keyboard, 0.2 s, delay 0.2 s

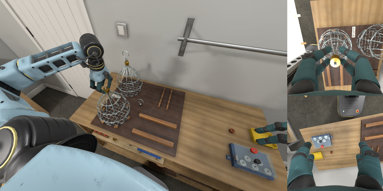R 404 315 76, 0 100 0, -87 0 50, 112, tips 19 -66 131, 19 66 131, -19 66 131, -19 -66 131. L -210 392 382, -13 99 7, 42 -1 91, 15, tips 19 16 131, 19 -15 131, -19 -20 132, -19 21 132. Base. Head 30 50. Camera 664, 0 77 64, 100 0 0

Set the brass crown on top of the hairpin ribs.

L> z4 thumb 0 5 0 index 0 -5 0 middle 0 -4 1 ring 0 4 0
